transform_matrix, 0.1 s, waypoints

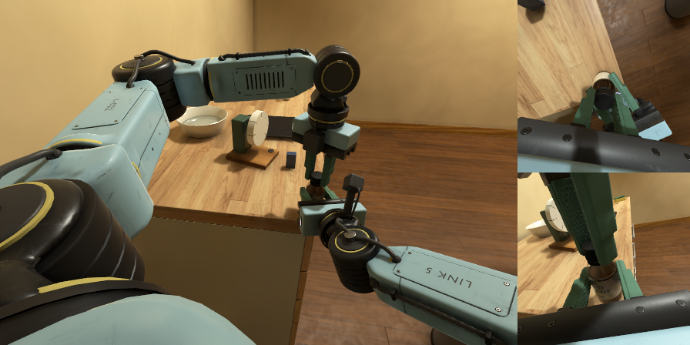R 425 344 47, 50 84 -22, 86 -51 1, 38. L 423 342 93, 1 0 -100, 19 -98 0, 26. Camera 73 71 398, 49 66 -57, 81 -59 0
right matrix: 0.105 0.857 0.504 0.425 0.191 -0.514 0.836 0.344 0.976 0.008 -0.217 0.047; gripper: 0.038
left matrix: 0.982 0.189 0.011 0.423 0.189 -0.982 0.003 0.342 0.011 -0.001 -1.000 0.093; gripper: 0.026

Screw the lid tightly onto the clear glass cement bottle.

right matrix: 0.107 0.852 0.512 0.426 0.189 -0.523 0.831 0.345 0.976 0.008 -0.217 0.047; gripper: 0.074
left matrix: 0.980 0.199 0.012 0.423 0.199 -0.980 0.003 0.342 0.012 -0.001 -1.000 0.093; gripper: 0.001
